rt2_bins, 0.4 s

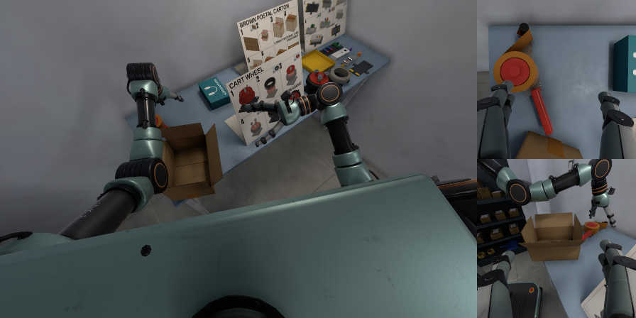R 445 -131 260, 0 94 -34, 100 0 0, 126, tips 0 -75 145, 12 74 147, -12 74 147. L 697 203 148, 36 7 -93, 33 -94 6, 126, tips 0 75 146, 12 -74 147, -12 -74 147. Base. Camera 115 -12 716, 42 -8 -90, -19 -98 0

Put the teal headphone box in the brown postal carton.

0 128 128 128 128 128 128 0 128 128 128 128 128 128 128 128 128 128 128 128 128 128 128 0 128 128 128 128 128 128 128 128 128 202 79 109
